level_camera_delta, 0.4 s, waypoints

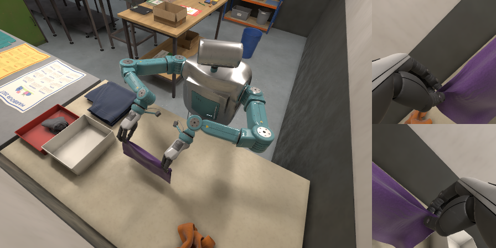R -230 714 451, -23 91 -33, -51 -40 -76, 4, tips 17 42 122, 21 61 126, 5 60 125. L -30 715 319, -22 92 -34, 51 40 76, 3, tips 18 -41 123, 22 -58 125, 4 -59 125. Base. Camera 1684, 6 79 61, 100 -7 0

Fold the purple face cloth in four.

R500500500501500499496t501518493i499485494m500493497 L500499501500500500497t500482493i498514494m501508496 B500500500
